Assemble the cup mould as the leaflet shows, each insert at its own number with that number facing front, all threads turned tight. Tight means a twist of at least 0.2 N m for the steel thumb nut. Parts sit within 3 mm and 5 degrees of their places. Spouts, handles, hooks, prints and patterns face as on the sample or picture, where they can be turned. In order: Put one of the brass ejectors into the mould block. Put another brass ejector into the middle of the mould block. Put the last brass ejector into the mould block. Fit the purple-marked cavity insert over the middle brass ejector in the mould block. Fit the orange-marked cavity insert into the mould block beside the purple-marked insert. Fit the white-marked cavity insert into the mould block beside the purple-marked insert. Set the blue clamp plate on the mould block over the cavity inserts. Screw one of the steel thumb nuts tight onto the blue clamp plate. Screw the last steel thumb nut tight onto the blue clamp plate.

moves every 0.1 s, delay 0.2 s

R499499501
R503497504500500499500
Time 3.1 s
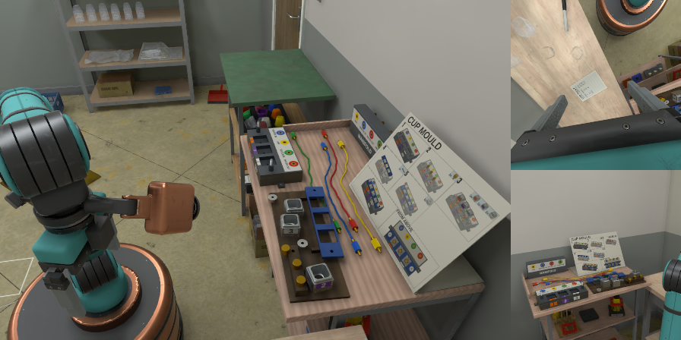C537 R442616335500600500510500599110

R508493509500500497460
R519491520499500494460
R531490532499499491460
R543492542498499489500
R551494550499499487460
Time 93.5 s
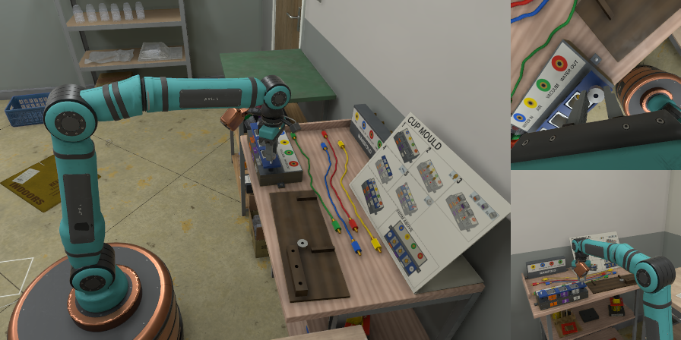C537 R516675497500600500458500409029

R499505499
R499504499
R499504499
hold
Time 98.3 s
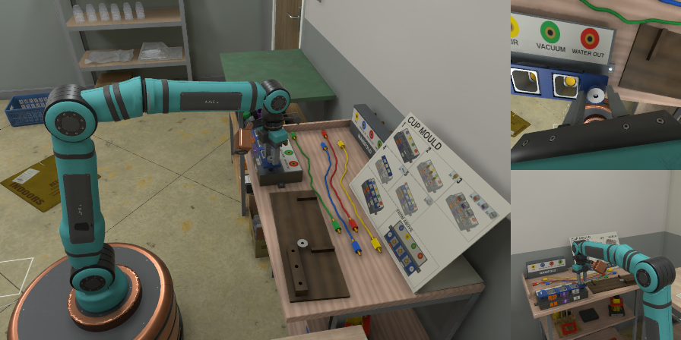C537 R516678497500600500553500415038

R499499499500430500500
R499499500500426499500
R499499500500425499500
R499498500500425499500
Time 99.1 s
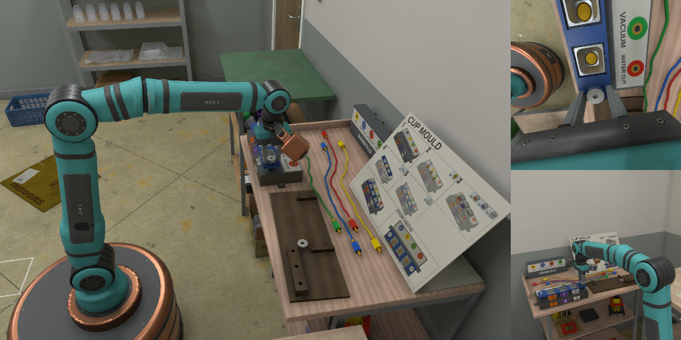C537 R516678497500600500594500534038

R499498499500424500500
R499498499501425500500
R499499499501425500500
R499499499501425500500
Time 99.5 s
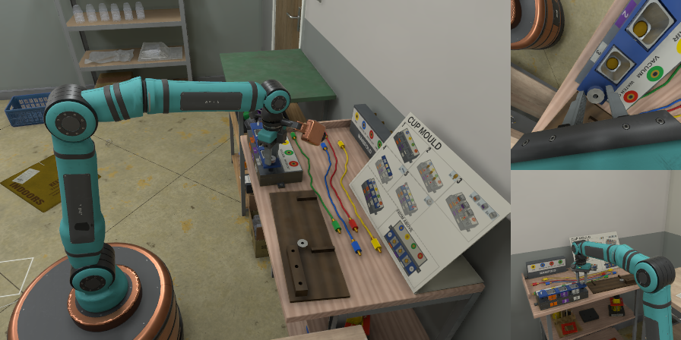C537 R516678497500600499542501591038

R499499499501425500500
R499498499501425500500
R499498499501425500500
R499498499501424500500
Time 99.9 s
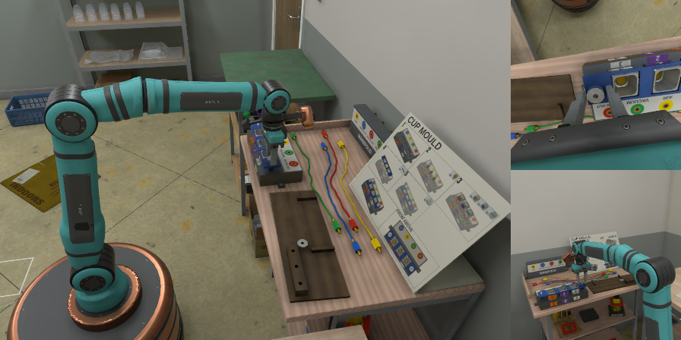C537 R516678497500600500467500594038

R499498499501424500500
R499499499500424500500
R499499499500425500500
R499499499500425500500
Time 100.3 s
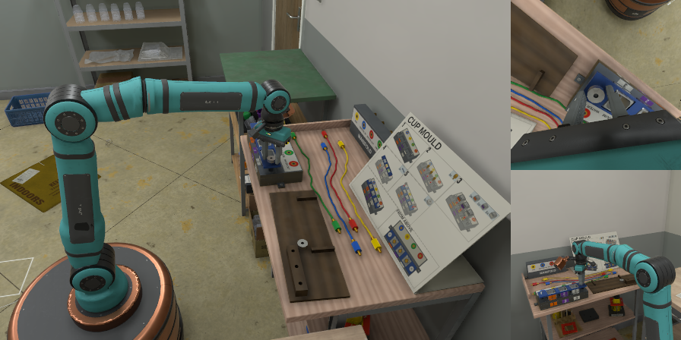C537 R516678497500600500410500544038

R499498499500425500500
R499498499500424500500
R499498499500424500500
R499498499500424500500
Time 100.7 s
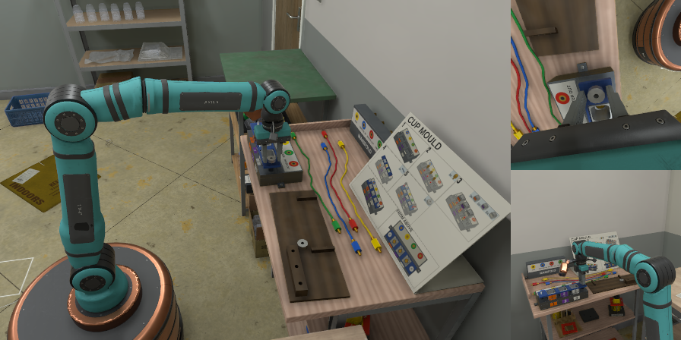C537 R516678497500600500405500469038

R499499499500428500500
R499499499500446500500
R499499499500468500463
hold
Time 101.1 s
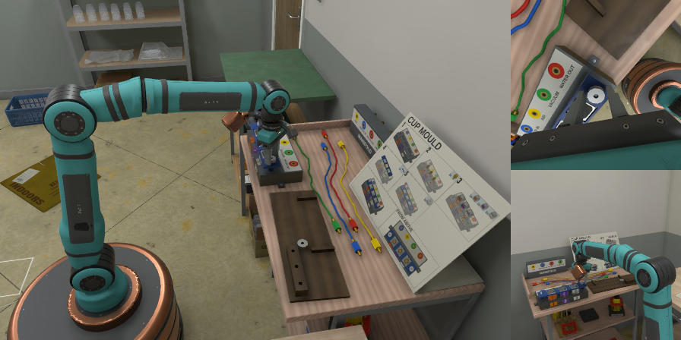C537 R516678497501600501453501411038

hold
hold
hold
hold
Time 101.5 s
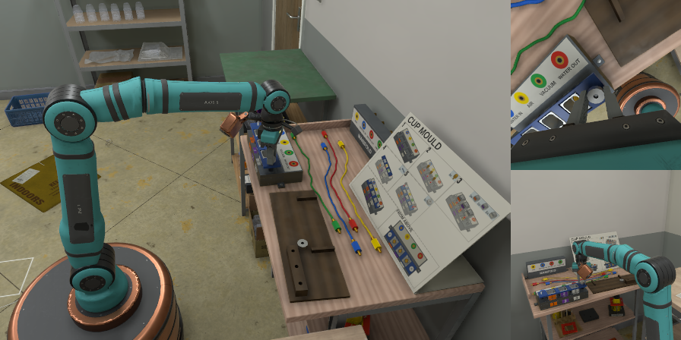C537 R516678497500600501471501404028

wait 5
R499498499
hold
hold
R499498499500521500500
R499498499500543500500
R499498499500563501500
R499498499500571501500
R499498499500574501500
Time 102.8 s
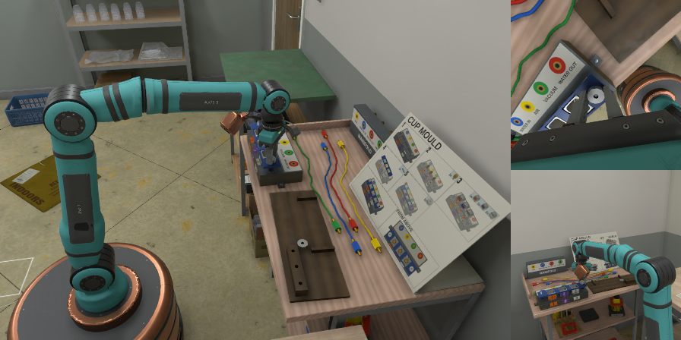C537 R516678497500600500451501413028

R499498499500575501500
R499498499500576501500
R499498499500576501500
R499498499500576501500
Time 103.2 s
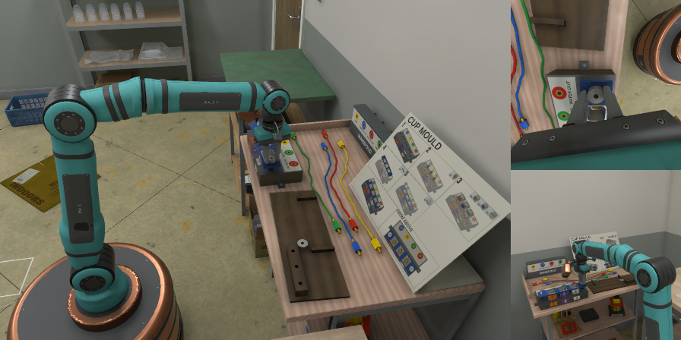C537 R516678497501600500404501471028

R499498499500576501500
R499498499501576500500
R500498499501576500500
R500498499501576500500
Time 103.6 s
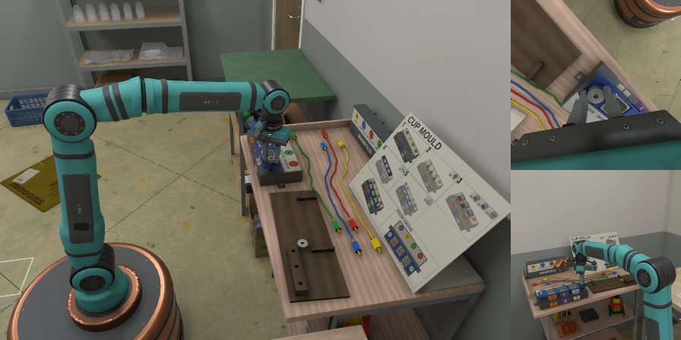C537 R516678497500600500412501547028

R500498499501576500500
R500498499501576500500
R500498499501576500500
R500498499501576500500
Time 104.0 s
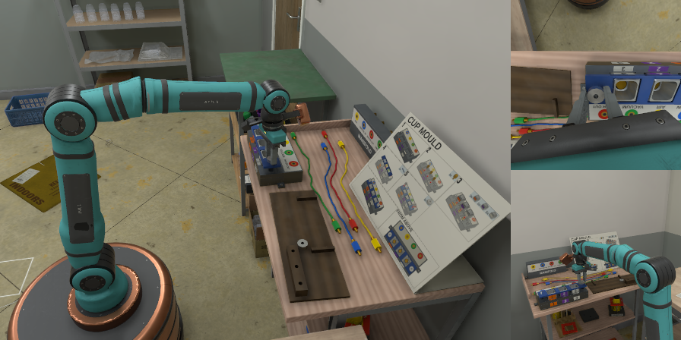C537 R516678497500600499470501595028

R500498499501576500500
R500498499501576500500
R500498499500576500500
R500498498500576499500
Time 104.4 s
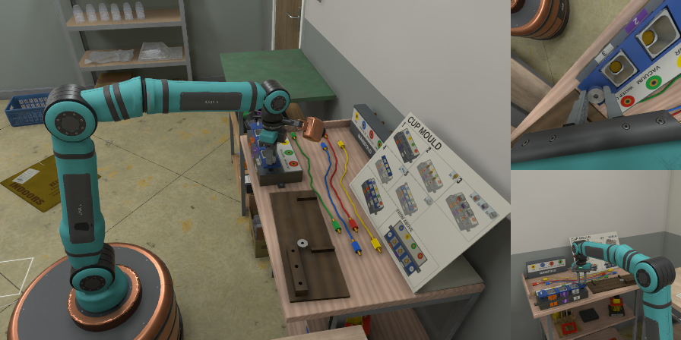C537 R516678497500600500546500589028

R500498498500576499500
R500498498500576499500
R500499498500576499500
R500499498500576499500
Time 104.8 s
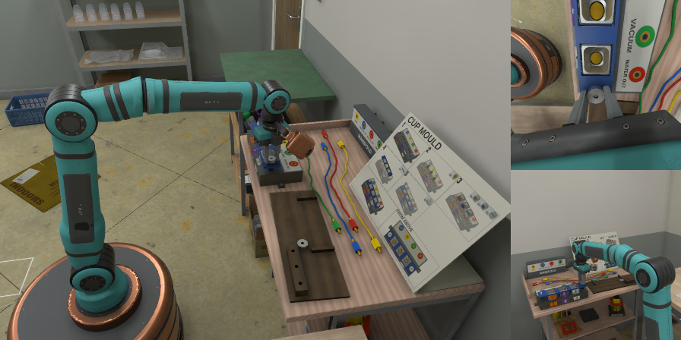C537 R516678497500600500595500530028

R500499498500575500500
R499499498500575500500
R499499498500572500500
R499499498500554500500
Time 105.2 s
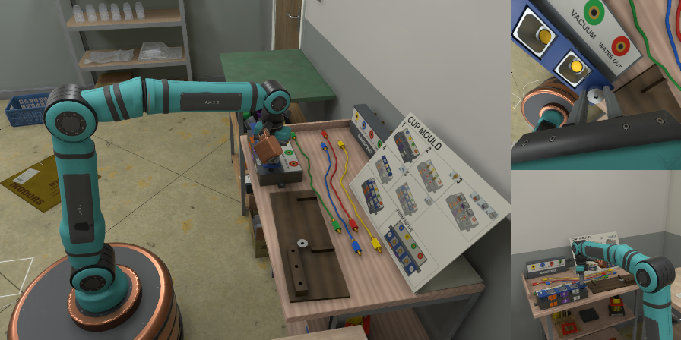C537 R516678497500600500589501455028

R499498498500533500500
hold
hold
hold
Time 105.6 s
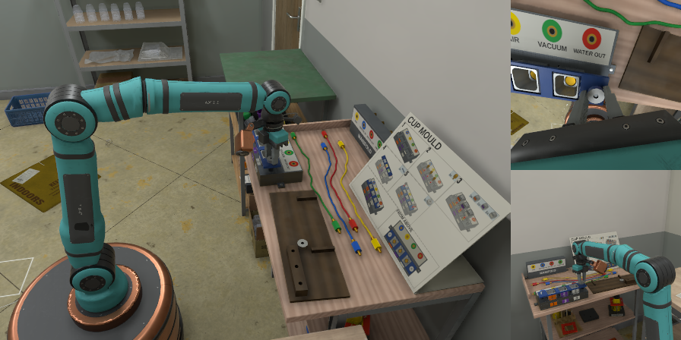C537 R516678497500600501552501415028

hold
R499499499
hold
hold
hold
R499499499500500500500
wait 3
R499499499500500500510
R499499499500498500509
R499498498500493500500
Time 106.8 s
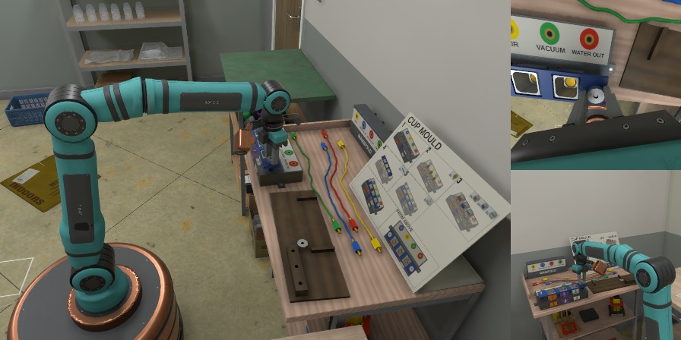C537 R516678497500600501550501413028

R499498498500475500500
R499498498500455500500
R499498499500438499500
R499498499500429499500
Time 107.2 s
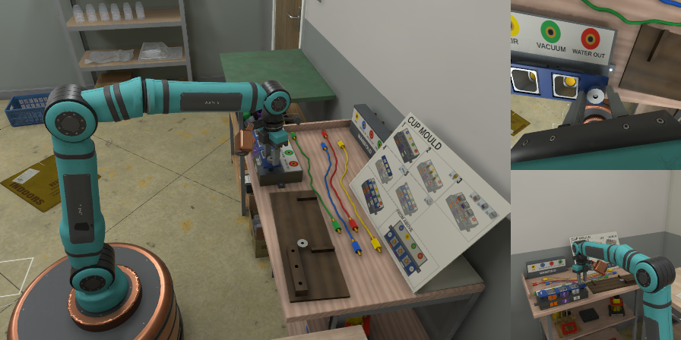C537 R516678497500600500555501417037

R499498500500426499500
R498498499500425499500
R499499499500425499500
R499499499500425499500
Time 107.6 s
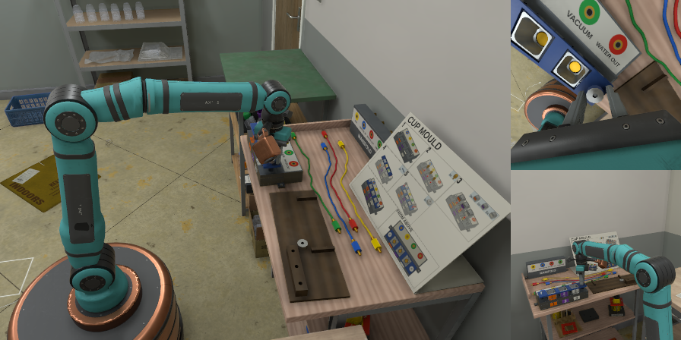C537 R516678497500600500595500468037

R499498499500425499500
R499498500500425500500
R499498499500424500500
R499499499500424500500
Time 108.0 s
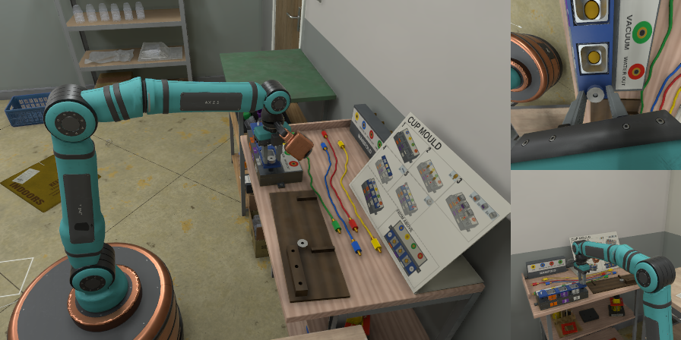C537 R516678497500600500590500543037

R499499499501424499500
R499498499501425499500
R499498499501425500500
R499498499501425500500
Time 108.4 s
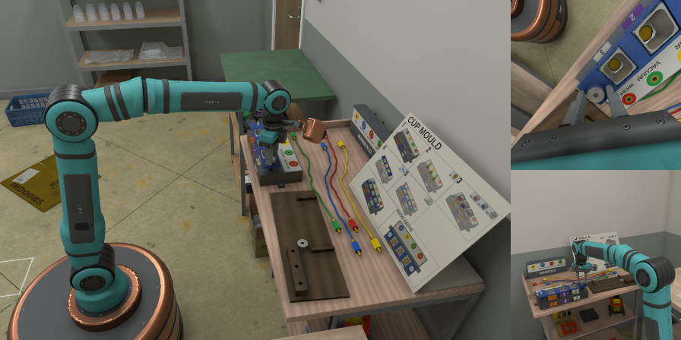C537 R516678497500600499533501594037

R499499499500425500500
R499499499501425500500
R498498499500424500500
R499498499501424500500
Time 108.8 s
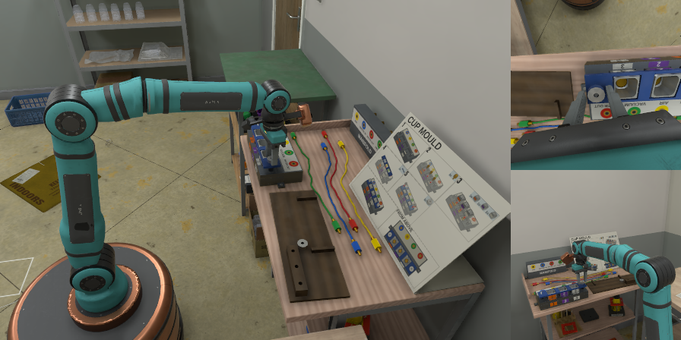C537 R516678497500600500458500591037

R499498499500424500500
R499498499500425500500
R499499499500425500500
R499499499500425500500
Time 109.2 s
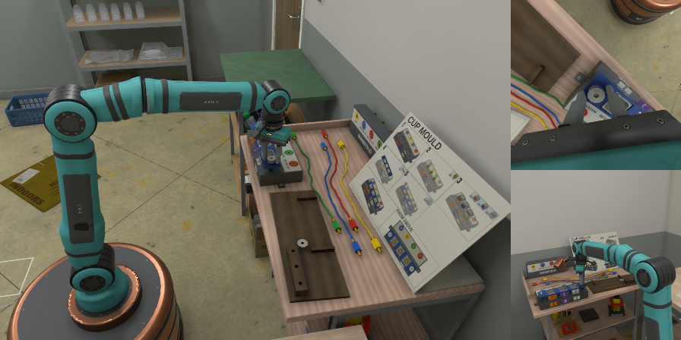C537 R516678497500600500406500535037

R499499499500425501500
R499498499500424501500
R499498500500424501500
R499498500500428500500
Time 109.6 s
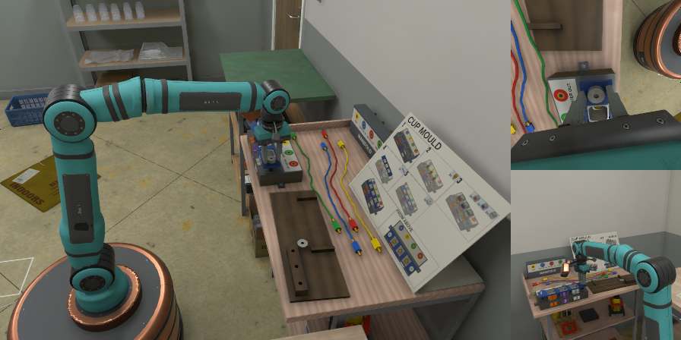C537 R516678497501600500409501460037

R499499500500446500500
R499499499500467500463
hold
hold
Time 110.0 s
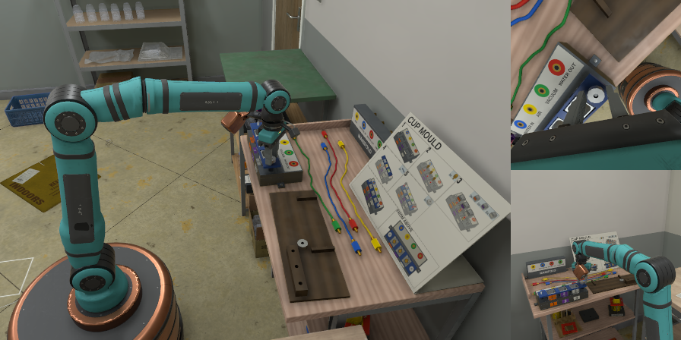C537 R516678497500600500460500408037

hold
hold
hold
R499499499500522500500
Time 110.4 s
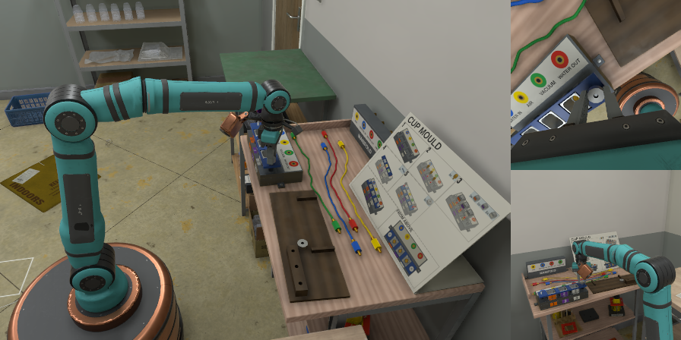C537 R516678497500600500472500404028

R499499499500544500500
R499499499500563500500
R499499499500572500500
R499499499500574500500
R499499499500576500500
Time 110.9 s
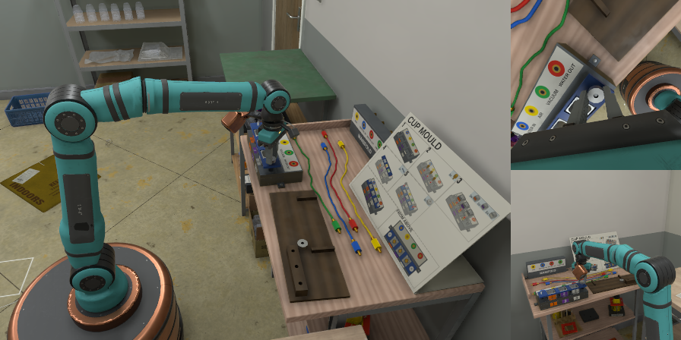C537 R516678497500600500443500418028

R499499499500576500500
R499499499500576500500
R499499499500576501500
R499499499500576501500
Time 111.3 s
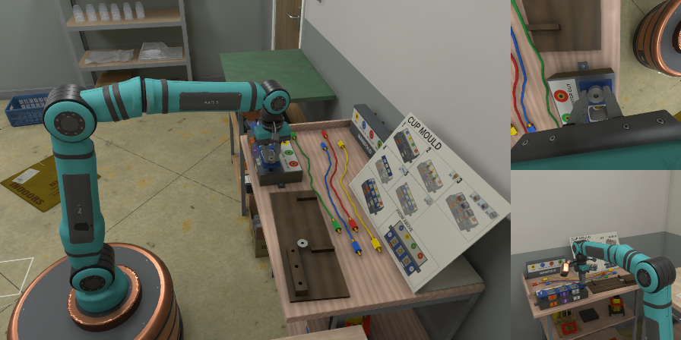C537 R516678497500600500402500480028

R500499499500576501500
R500499499500576501500
R500499499500576500500
R500499499500576500500
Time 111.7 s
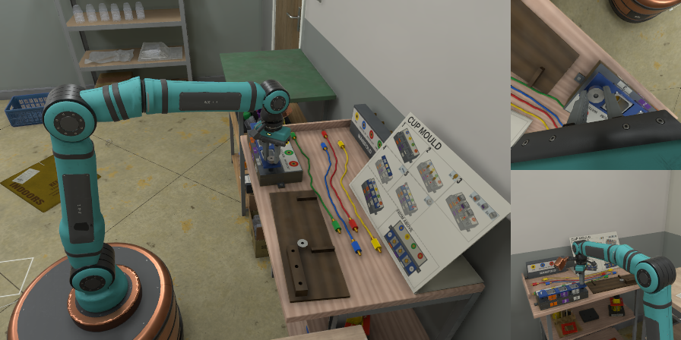C537 R516678497500600500417500555028

R500499499500576500500
R500499499500576500500
R500499499501576500500
R500499499501576500500
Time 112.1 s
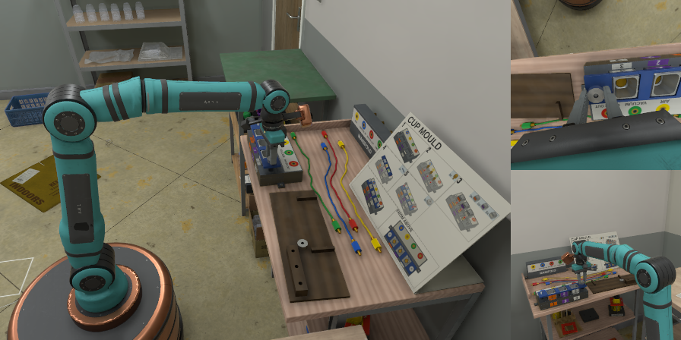C537 R516678497500600500480500598028

R500499499501576500500
R500499498501576500500
R500499498501576500500
R500499498500576500500
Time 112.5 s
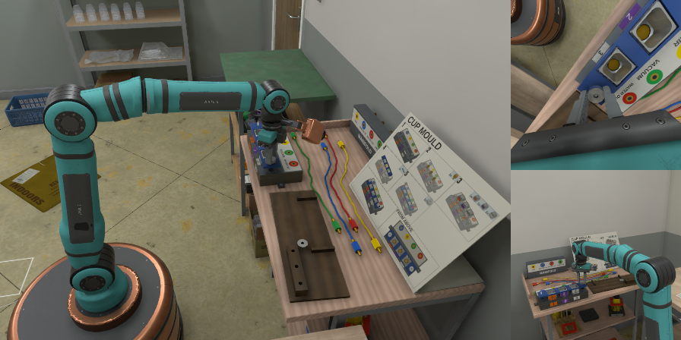C537 R516678497500600500555500584028

R500499498500576500500
R500499498500576500500
R500499498500576500500
R500499498500576500500
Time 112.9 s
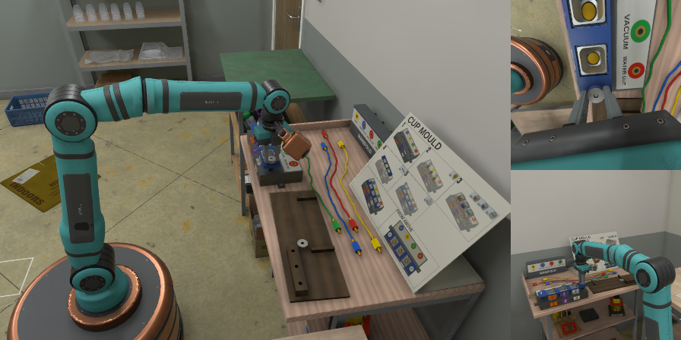C537 R516678497500600500598500521028

R499499498500576500500
R499499498500573500500
R499499498500555500500
hold
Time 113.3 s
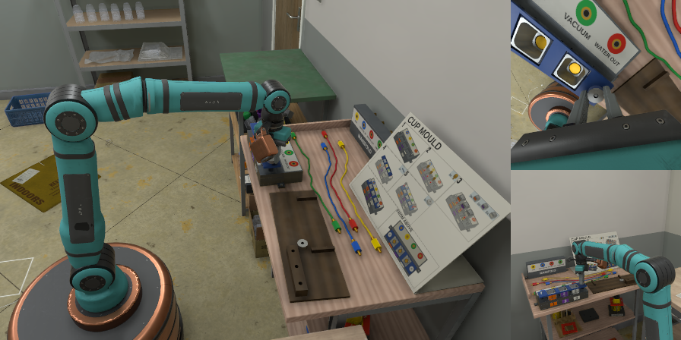C537 R516678497500600500584500446028

hold
hold
hold
hold
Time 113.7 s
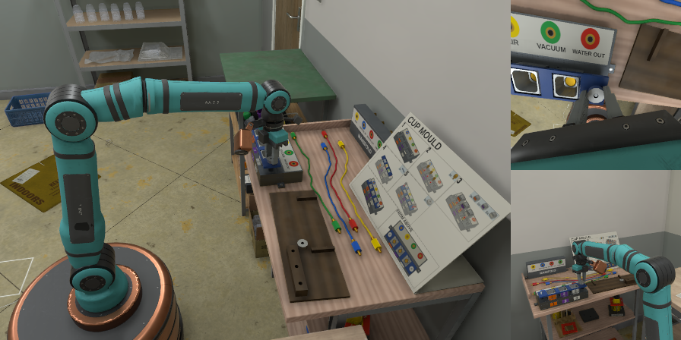C537 R516678497500600500551500414028

R499499499
hold
hold
hold
R499499499500500500500
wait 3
R499499499500500500510
R499499499500498500500
R499499498500493500500
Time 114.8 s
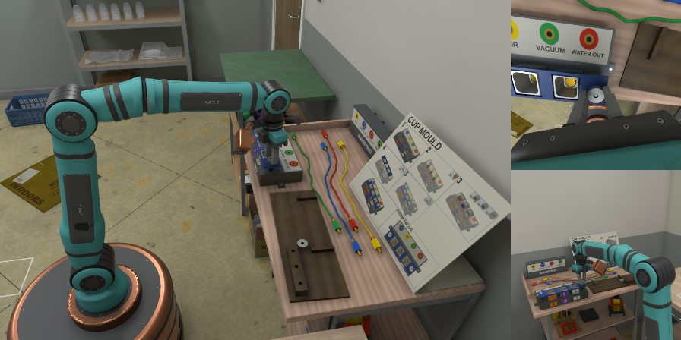C537 R516678497500600500549500413028

R499498498500476500500
R499498498500456499500
R499498499500439499500
R499499499500430499500
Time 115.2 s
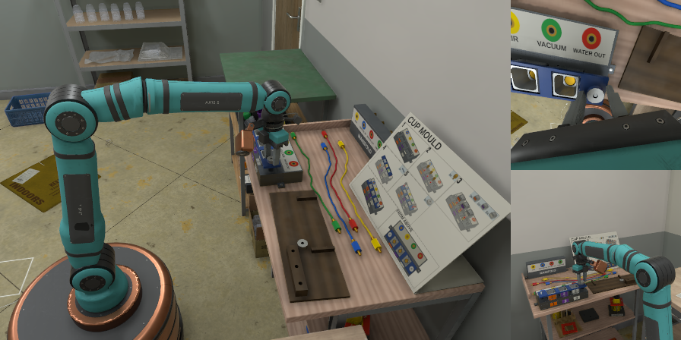C537 R516678497500600500559500419038

R498499500500427500500
R498499499500425500500
R499499499500425500500
R499498499500425499500
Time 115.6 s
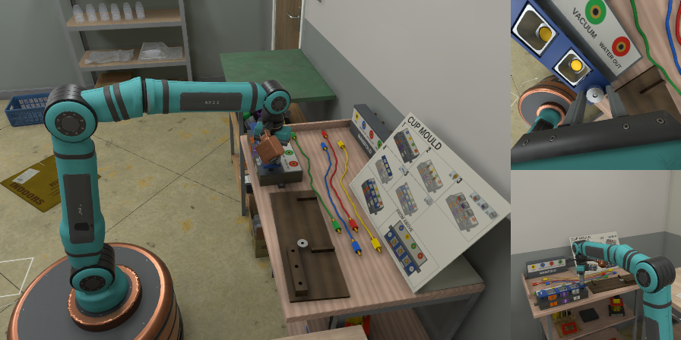C537 R516678497500600500597500475038

R499498499500425499500
R499498500501425499500
R499498499501425500500
R499499499501425500500
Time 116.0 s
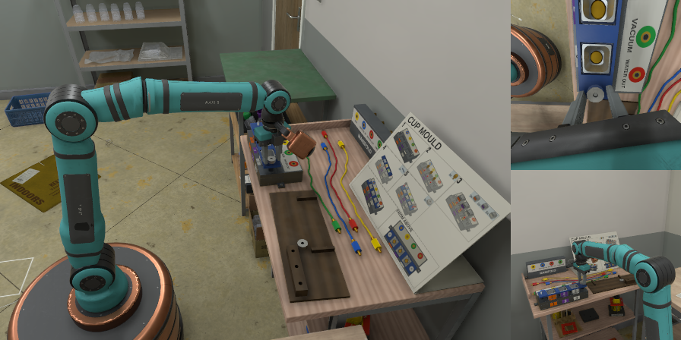C537 R516678497500600500586500550038

R499499499500425500500
R499499499500425499500
R499498499501425499500
R499498499501429500500
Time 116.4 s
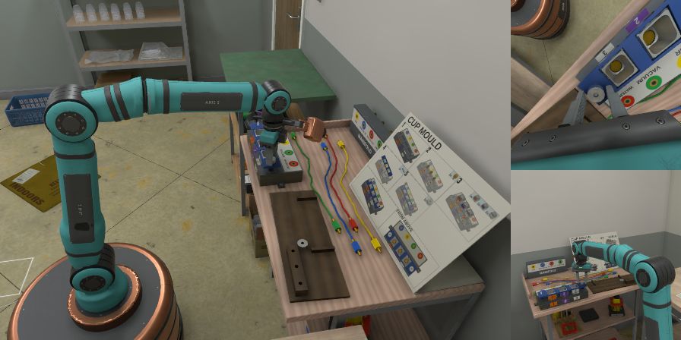C537 R516678497499600500527500596038

R499498499501447500500
R499499499500468500463
hold
hold
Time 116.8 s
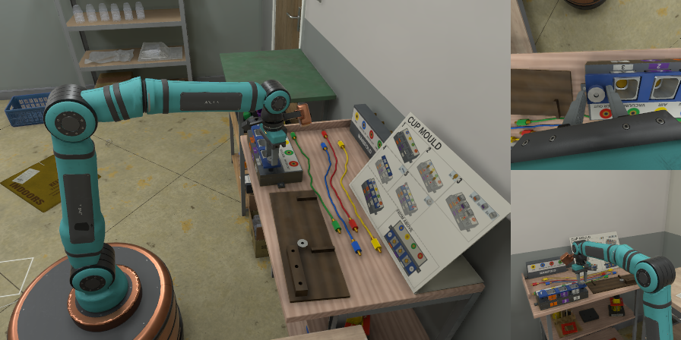C537 R516678497500600500460500592038

hold
hold
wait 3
R499499499500521500500
R499499499500542500500
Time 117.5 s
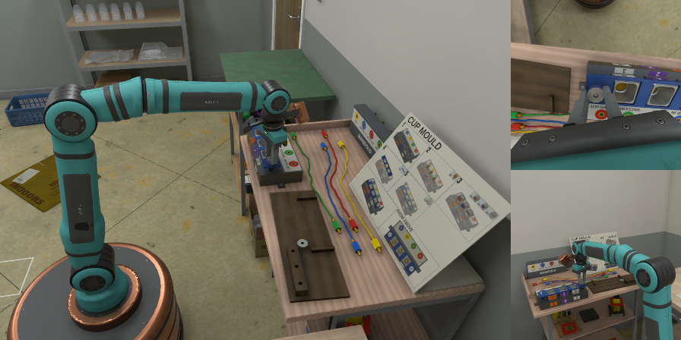C537 R516678497500600500453500588027

R499499499500561500500
R499499499500569500500
R499499499500571500500
R499499499500572500500
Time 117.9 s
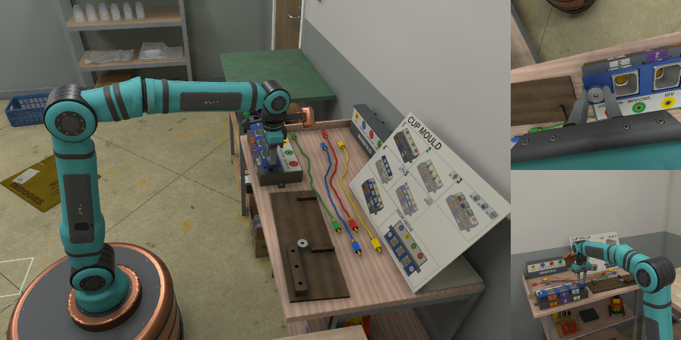C537 R516678497500600500490500600027

R499499499500572500500
R499499499500572500500
R499499499500572500500
R499499499500573500500
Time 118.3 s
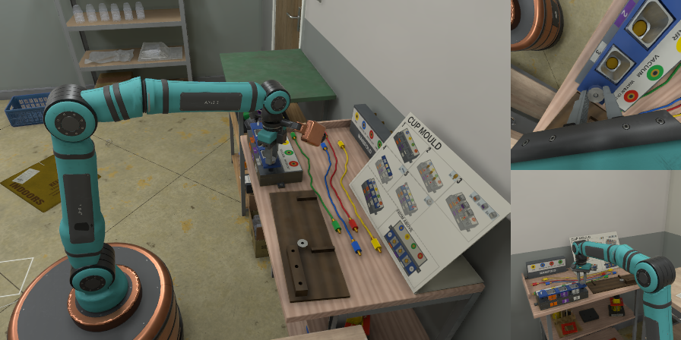C537 R516678497500600500560500580027

R499499499500573500500
R499499499500573500500
R499499499500572500500
R499499499500569500500
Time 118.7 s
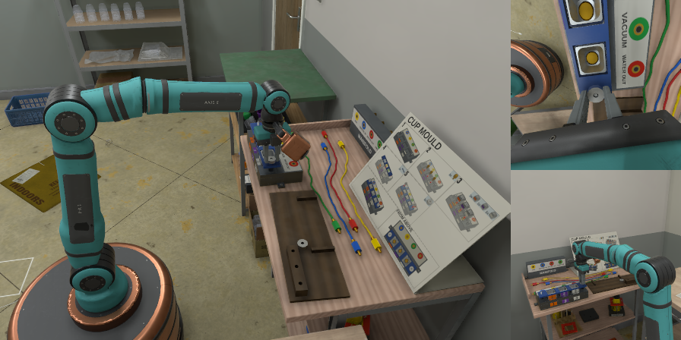C537 R516678497500600500598500518027

R499499499500552500500
hold
hold
hold
